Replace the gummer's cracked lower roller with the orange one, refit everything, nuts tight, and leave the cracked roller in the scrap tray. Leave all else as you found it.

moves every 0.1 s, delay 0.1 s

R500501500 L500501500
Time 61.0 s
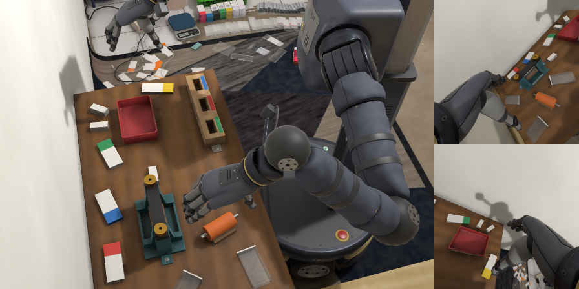C551 R447697488500600500400500499096t515488623i521606624m504606625r487607622l472604602e486670566 L499698373500600500600500501096t515512623i521394624m504394625r487393622l472396602e581705367

R500499500 L500499500
R500495500e500492500 L500495500e498491499
R500489500e500485500 L500488500e499485499
R501483501e500480500 L500483501e499480499
R501478501e500477500 L501479501e498477499
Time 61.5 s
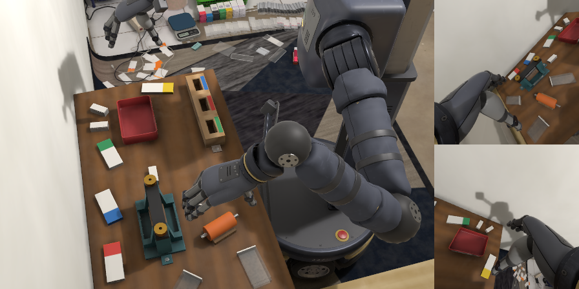C551 R446693488500600500400500499096t515488623i521606624m504606625r487607622l472604602e486667566 L499694373500600500600500501096t515512623i521394624m504394625r487393622l472396602e581702367

R500474500e501473499 L500474500e496473498
R500477500e500474499 L500476500e497474498
R500479500e500476499 L500479500e498476499
R500480500e500477500 L500481500e499477499
R500480500e500477500 L500481500e499477499
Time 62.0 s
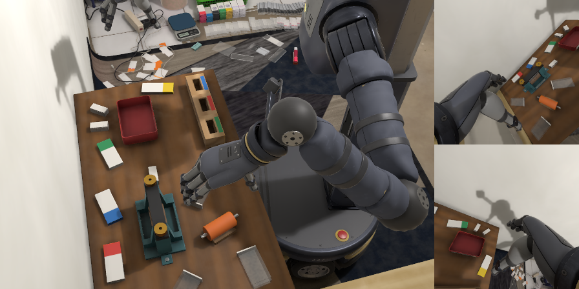C551 R447678488500600500400500499096t515488623i521606624m504606625r487607622l472604602e487653565 L499680373500600500600500501096t515512623i521394624m504394625r487393622l472396602e580687366

R500481501e500478500 L501480500e499477499
R500480501e500478500 L501480500e499477499
R500481500e500478499 L500481501e499478499
R500481500e500477499 L500482501e498478499
R500482500e500478500 L500482500e499479499
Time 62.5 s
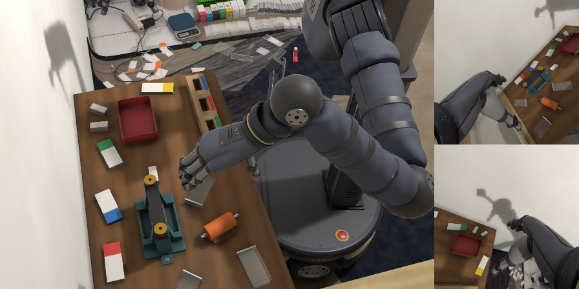C551 R447668488500600500400500499096t515488623i521606624m504606625r487607622l472604602e487644565 L499670373500600500600500501096t515512623i521394624m504394625r487393622l472396602e580678366

R500482500e500479500 L500482500e499478499
R501482500e500479500 L500482500e499478499
R501482500e500479500 L500482500e498479499
R500483501e500479500 L500483500e499480500
R500486501e500481501 L500486500e501481501
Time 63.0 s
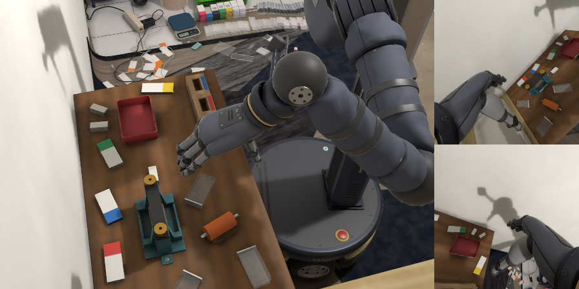C551 R447658488500600500400500499096t515488623i521606624m504606625r487607622l472604602e487633565 L499659373500600500600500501096t515512623i521394624m504394625r487393622l472396602e580667366

R500492500e500486500 L500492501e501487501
Le499494500
hold
hold
L500500500
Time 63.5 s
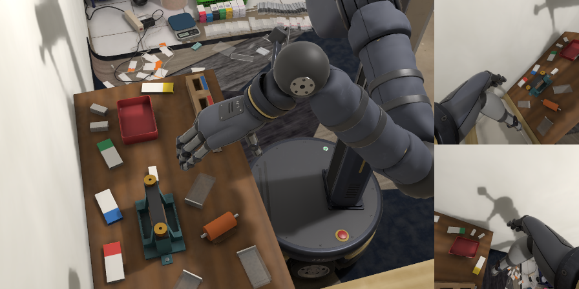C551 R447655488500600500400500499096t515488623i521606624m504606625r487607622l472604602e486628566 L499656373500600500600500501096t515512623i521394624m504394625r487393622l472396602e581663367

hold
hold
Lr500504501
Li501500500m501500500r500524499l501512505
Li502500500m502500500r501557481l504543504
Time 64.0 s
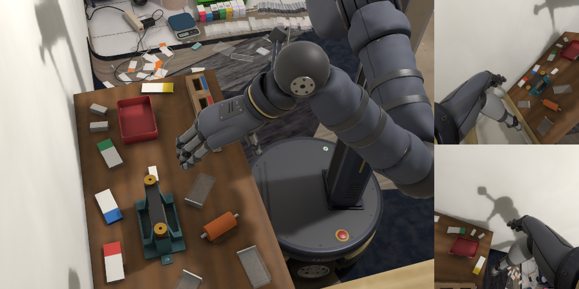C551 R447654488500600500400500499096t515488623i521606624m504606625r487607622l472604602e486628566 L499656373500600500600500501096t515512623i521394624m504394625r487401623l472398604e581663367

Li502500500r502559455l507562480
Lr503537450l505549456
Lr501511468l503521457
Lr501501489l500501476
Lr500500497l500499493
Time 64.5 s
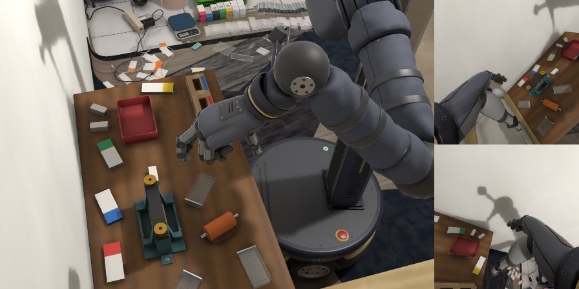C551 R447654488500600500400500499096t515488623i521606624m504606625r487607622l472604602e486628566 L499656373500600500600500501096t515512623i523394624m506394625r490460571l478462564e581663367

R501501502 L498504500500501500500t500495501i500509501m500506500r500499496l501500497
R503501507 L493512501500505500500t500488501i500515501m500512500
R504501512e503492513 L487523502500509500500t500488501i501514500m500512500
R504501513e504488515 L479535503500513500500t500487500i501511500m500512500
R504500514e504490515 L474543503500517500500t500488500i500512500m500512500
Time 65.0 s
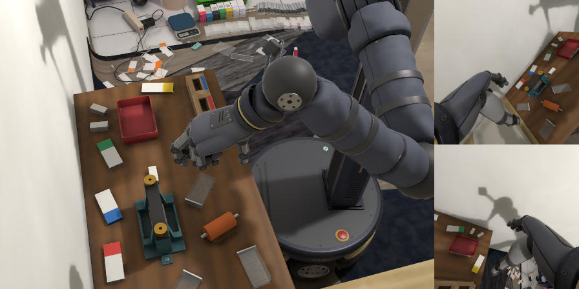C551 R448654492500600500400500499096t515488623i521606624m504606625r487607622l472604602e487626570 L493665374500600500599500488074t515499624i524411625m506407625r490460567l479461560e581664367

R505501513 L472547503500519501500t500487500i500513500m500512500
R505501512 L472548504500518501500t500488500i500512500m500512500e493490496
R504501511 L471547504500518501500t500489500i500505500m501511500e487481493
R503501509 L471547504500519501500t500497500i500503500m501505500
L472546505500518501500t500498500m500504500
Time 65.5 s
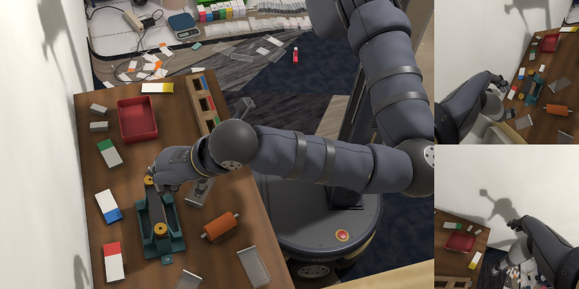C551 R450654498500600500400500499096t515488623i521606624m504606625r487607622l472604602e489625577 L478691376501600500589499454042t515482624i524426625m507425625r490460567l479461560e576656364

L475545504500517501500t500501500m500501500e468449491
R500501500 L480544502500513501500t500491499i499505499m500505499r500500498l500499499
L484542500500510501500t500497500i500501500m500501500r500500499l500499500
L488539500500507501500t500492499i500504500m500504499r500500499l500500499
L491536501500504501500t500502500i500498500m500499500r500500501l500500501
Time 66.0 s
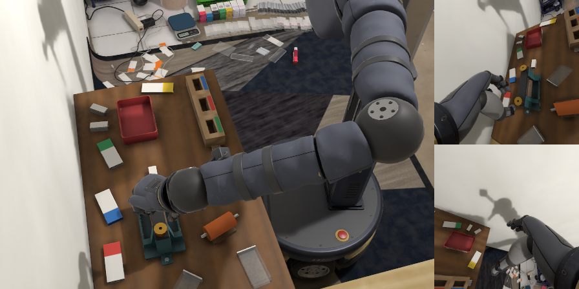C551 R450654499500600500400500499096t515488623i521606624m504606625r487607622l472604602e489625577 L469711377501600500576500435034t515478624i523429625m506428625r490460566l479461559e559632363

L495526500i500498500
L498515500
L500507500
hold
hold
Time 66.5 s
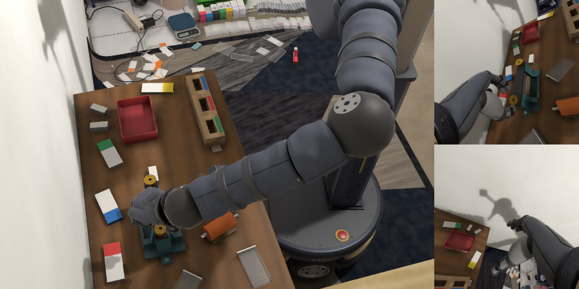C551 R450654499500600500400500499096t515488623i521606624m504606625r487607622l472604602e489625577 L467721377500600500575500434037t515479624i524427625m507428625r490460566l479461560e549631365

hold
hold
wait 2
L500502500
hold
R500502500
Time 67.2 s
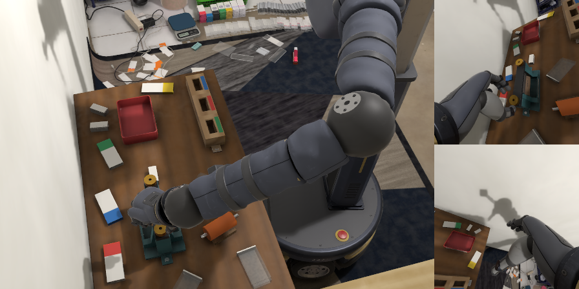C551 R450654499500600500400500499096t515488623i521606624m504606625r487607622l472604602e489625577 L467721377500600500575500434037t515479624i524427625m507428625r490460566l479461560e549631365

hold
hold
L499511500
L498520500500500499500t500497500i500503500m500503500
R500501500 L499520501t500493499r500500499l500500499e486500504
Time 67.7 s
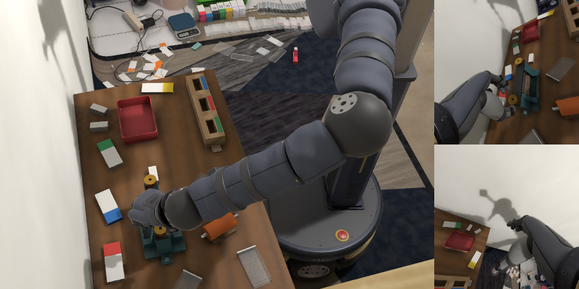C551 R451655499500600500400500499096t515488623i521606624m504606625r487607622l472604602e489625577 L467724377500600500575500434037t515479624i524427625m507428625r490460566l479461560e548632365

L499514500t500498500l500501500e490495504
Lt500492499i500504499m500503499l500500499
L500502500t501483496i499509498m499508498r500500497l501500497
Lt500499500i500501500m500501500r500500501l501500500
Lt501493499i500503500m500503500r500500499l500500499
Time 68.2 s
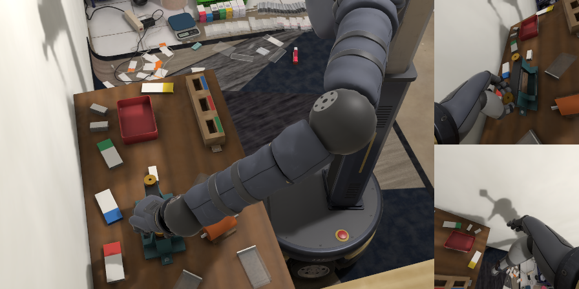C551 R451655499500600500400500499096t515488623i521606624m504606625r487607622l472604602e489625577 L467729377500600500575500434023t515471623i523433624m506433624r490460564l479461558e543632367

Lt502481494i499509498m500509497r500499498l500499498
Lt503471489i498514496m499513495r500500497l501500497
Lr500500497l501499498
Lt503470488i498515496m500514495r500500497l501499498
Li498515495l500500498
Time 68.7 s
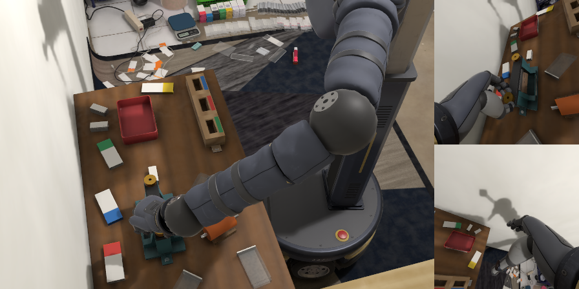C551 R451655498500600500400500499096t515488623i521606624m504606625r487607622l472604602e489625577 L467729377500600500575500434020t516470623i523435625m506435624r490460561l479460555e543632367

Lr500500497l500500498
Ll500500498
Lr500499497l500499498
L500501500500494500500
L500501500500483500500
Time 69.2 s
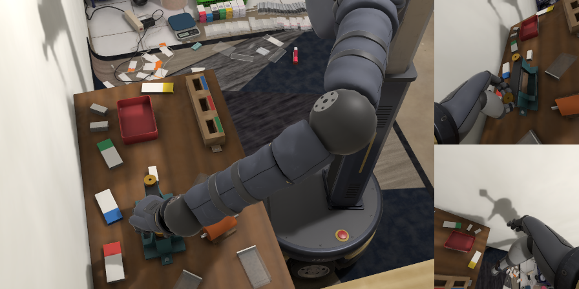C551 R450655499500600500400500499096t515488623i521606624m504606625r487607622l472604602e489625577 L467728377501600500576500435020t516470624i523435625m506436624r490459558l479459552e543632367

L500502500499473500500t503470487r499499499l500499499e513490497
L499502501499466500500
L499502501500462500500
L499502501500460500500r500499499e454451529
L499501500500461500500e436450546
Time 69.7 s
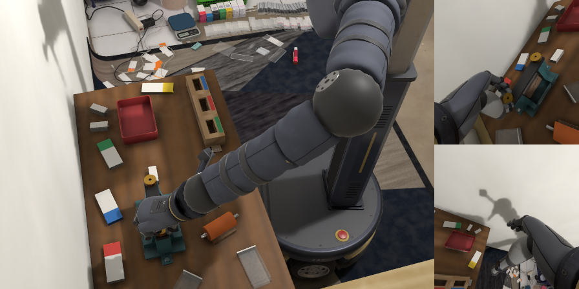C551 R451654498500600500400500499096t515488623i521606624m504606625r487607622l472604602e489625577 L467729377500600500600500495020t514470623i523436624m506435625r490458556l478458551e537617371

L499501500500466500500
L499501499499469499500e444476554
L500501498499475499500e449484556
L500501498500485500500e467492540
L499502498500493500500
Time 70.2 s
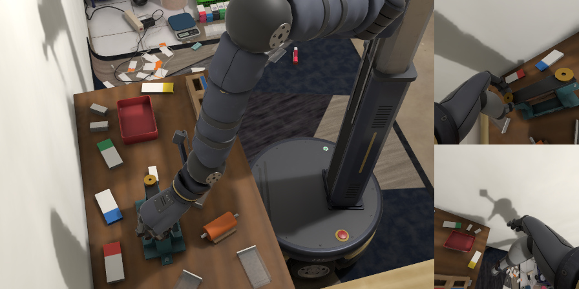C551 R450655499500600500400500499096t515488623i521606624m504606625r487607622l472604602e489625577 L467728377500600500591500541020t515470623i523436624m507435625r490457556l478458551e512607393

hold
hold
hold
hold
L500501500500500500500
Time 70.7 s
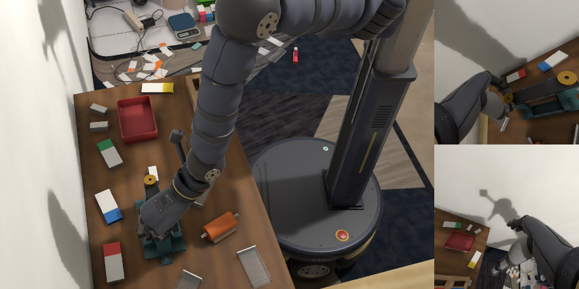C551 R451655499500600500400500499096t515488623i521606624m504606625r487607622l472604602e489625577 L467728377500600501589500545020t515470623i523436624m507436625r490457556l478458551e509606398

hold
hold
hold
L500501500
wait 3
Lt504473489i499513496m499513494
Lt502487497i499506499m499506498
Lt500501500i499500500m500499500
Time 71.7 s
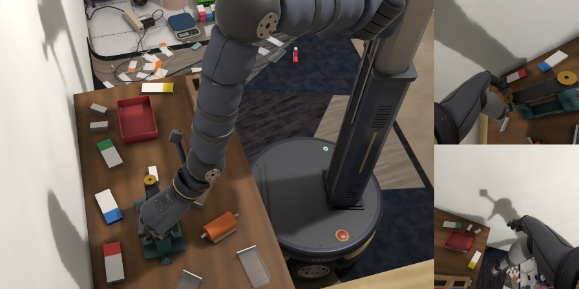C551 R450655499500600500400500499096t515488623i521606624m504606625r487607622l472604602e489625577 L467728377500600501589500545020t515470623i524436624m506435625r490457556l478458551e509606398

Lt500502500i499498500m501498500
Lt500502500i500497500m501497500
Lt500503500i500496500m500497500
Lt500507500i500494500m500494500r500502502l500501501
Lt500506500i500496500r500502506l500500503
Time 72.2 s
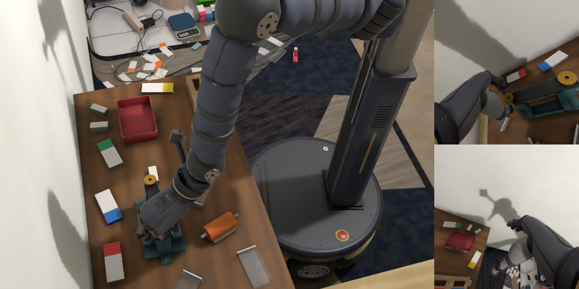C551 R450655499500600500400500499096t515488623i521606624m504606625r487607622l472604602e489625577 L467728377500600501589500545027t515474624i523432625m507432625r490457556l478458551e509606398

Lr500500505l500501504
Lr500500503l501502506
Li500499500r500500502
L500494499500503500500r500500502l500500502
L500485498500507500500r500500502l500500502
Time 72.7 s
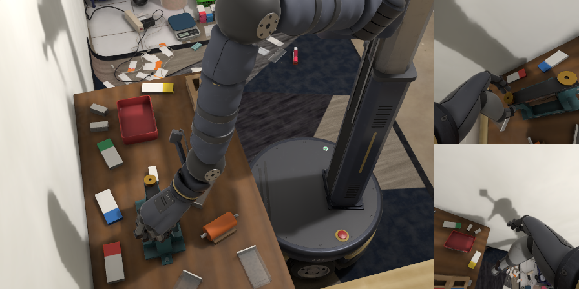C551 R450655499500600500400500499096t515488623i521606624m504606625r487607622l472604602e489625577 L467728377500600501590500544037t515480624i523427625m507427625r490459562l479461558e510605397

L500474499500513500500r500500502
L501466500500519500500r500500502
L501464500500522500500r500500502
L500468499500521500500
L500477499500515500500r500501501
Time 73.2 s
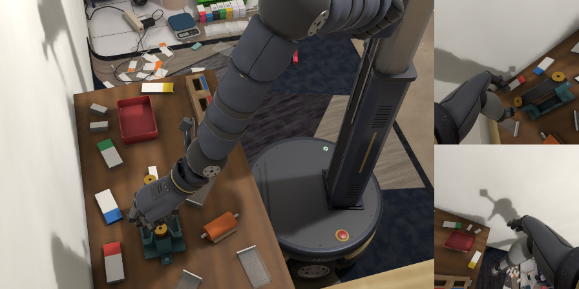C551 R450655499500600500400500499096t515488623i521606624m504606625r487607622l472604602e489625577 L467712377500600500599500515038t515480624i523427625m507427625r490459565l478461559e533596383

L500487500500509500500
L499495501
L499499501500501500500
hold
hold
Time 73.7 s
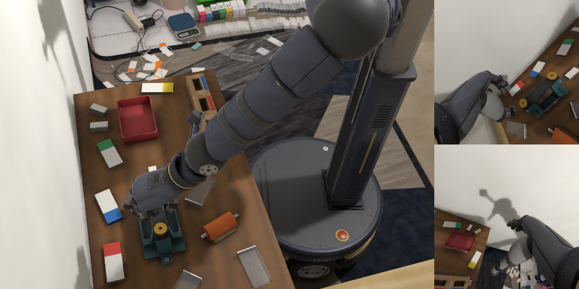C551 R450655499500600500400500499096t515488623i521606624m504606625r487607622l472604602e489625577 L467706377500600500600500503038t515480624i523427625m507427625r490460566l478461559e540597379

hold
hold
L500502502501501499500
L502504506502502499500
L503505508503503499500
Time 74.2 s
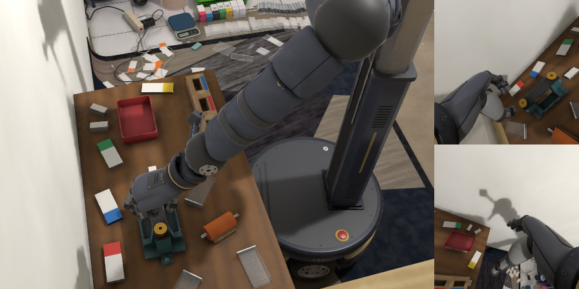C551 R450655499500600500400500499096t515488623i521606624m504606625r487607622l472604602e489625577 L467706377501600501600499502038t515480624i523427625m507427625r490460566l478461559e542599377

L504505510504504499500
L505505513504505498500
L505506515504506498500e518518486
L505506516504507499500e522525483
L505506516504507499500e523529483
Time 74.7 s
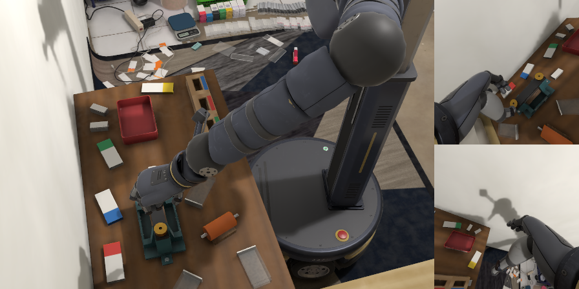C551 R450655499500600500400500499096t515488623i521606624m504606625r487607622l472604602e489626577 L469709384504600508600497492038t515480624i523427625m507427625r490460566l478461559e550608370

L503505516503507499500e523532484
L502504514502507500500e524538485
L500503512501506501500e522540488
L497502509499505502500e520544491
L495502506498504503500e519549493
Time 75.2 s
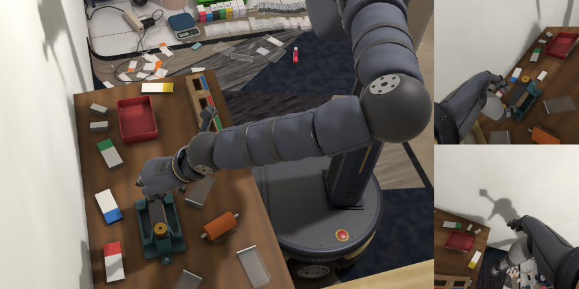C551 R450655499500600500400500499096t515488623i521606624m504606625r487607622l472604602e489626577 L471710391505599511598497481038t515480624i523427625m507427625r490460566l478461559e559624364

L493501503497502503500
L491499499495499504500e513552502
L490499495494496504500e508549506
L489498491494493504500e505550510
L489497489495491504500e502553515
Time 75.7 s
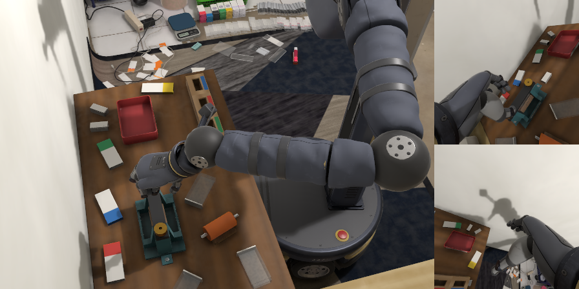C551 R451655499500600500400500499096t515488623i521606624m504606625r487607622l472604602e489625577 L467710391499600504598502480038t515480624i523427625m507427625r490460566l478461559e567654364

L491497487495488503500e498552519
L493498485496486502500e495549522
L495499485497485502500e493544524
L498500486498484501500e491539525
L501501487499483500500e489535526
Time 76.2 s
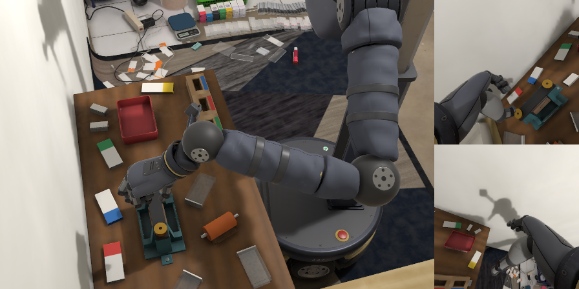C551 R450655499500600500400500499096t515488623i521606624m504606625r487607622l472604602e489625577 L462708383494600496600506503038t515480624i523427625m507427625r490460566l478461559e566682375

L503503489500483499500e487531526
L504504492501484499500e487527525
L505504494502486498500e487522524
L506505495503487498500e488517521
L506505497503489498500e490514518
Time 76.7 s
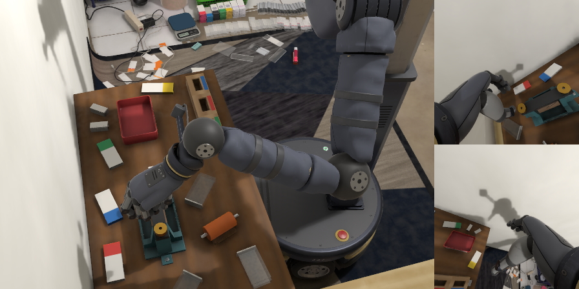C551 R450655499500600500400500499096t515488623i521606624m504606625r487607622l472604602e489625577 L464709378497600496594505533038t515480624i523427625m507427625r490460566l478461559e560699389

L505505499502491498500e491510515
L504504500501493498500e492507511
L503503500501496499500e495504506
L501502500
hold
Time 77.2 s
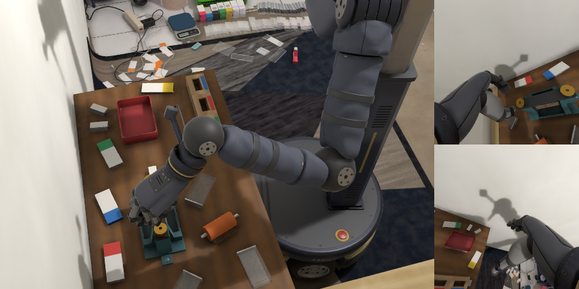C551 R450655499500600500400500499096t515488623i521606624m504606625r487607622l472604602e489625577 L467711377500600500588500547038t515480624i523427625m507427625r490460566l478461559e557705397

hold
L500514500
L500527500
L501535501
L501535501500499500500
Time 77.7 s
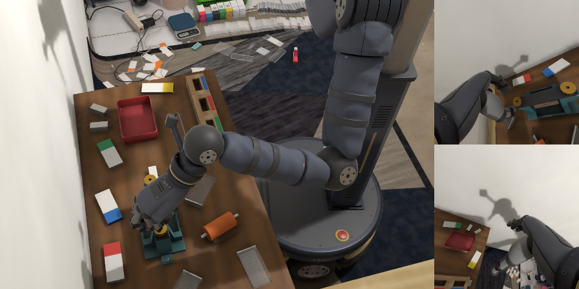C551 R450655499500600500400500499096t515488623i521606624m504606625r487607622l472604602e489625577 L467720377500600500588500547038t515480624i523427625m507427625r490460566l478461559e560707400

L501528500
L500517500500500500500
L500508500
hold
hold
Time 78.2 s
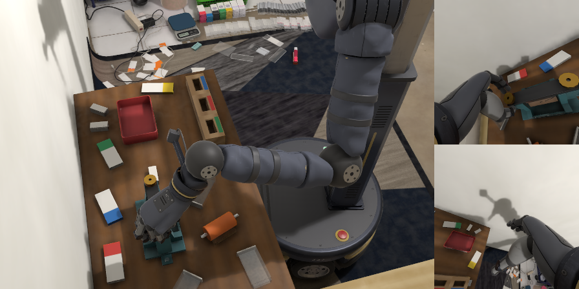C551 R450655499500600500400500499096t515488623i521606624m504606625r487607622l472604602e489625577 L467729377500600500588500548038t515480624i523427625m507427625r490460566l478461559e562709402

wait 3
L499500501
L494501505
L489502509
L490503504
L493502497
L490501494
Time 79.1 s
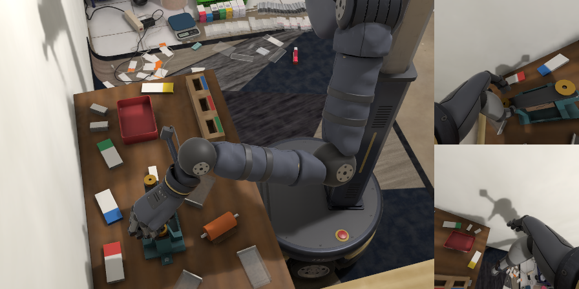C551 R450655499500600500400500499096t515488623i521606624m504606625r487607622l472604602e489625577 L463729379500600500588500548038t515480624i523427625m507427625r490460566l478461559e559709403

L485500493
L485500489t500496500
L490501483t498493500
L500501480t494492500
L511501482t491495500
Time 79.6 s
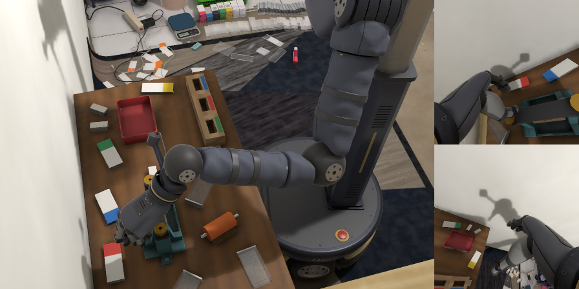C551 R450655499500600500400500499096t515488623i521606624m504606625r487607622l472604602e489625577 L457729374500600500588500548037t523479624i523427625m507427625r490460566l478461559e553707402

L519502490t489500500
L522502500t491507501
L516502512t495511501
L507502518t499511501
L497501518t502509501
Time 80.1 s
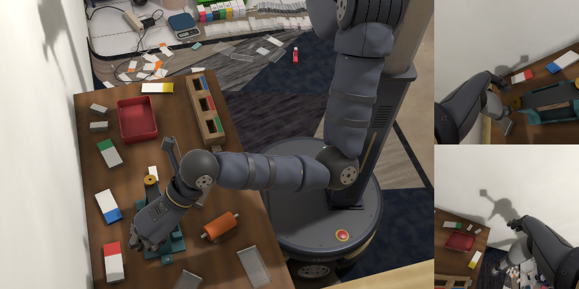C551 R451654498500600500400500499096t515488623i521606624m504606625r487607622l472604602e489625577 L465728373500600500588500548034t508476624i523427625m507427625r490460566l478461559e559707400

L489502515t505505501
L484501506t507501501
L483501497t508496500
L486501487t506492500
L492501481t502488499
